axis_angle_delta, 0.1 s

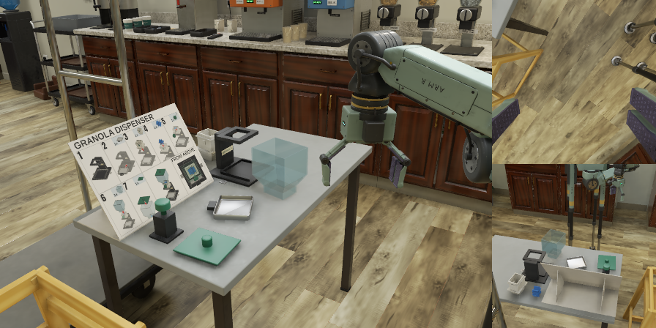R 497 151 300, 2 4 -100, -96 -27 -3, 120. Base. Camera 514 911 686, 24 -88 -42, -97 -25 -4

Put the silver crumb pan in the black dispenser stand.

stay
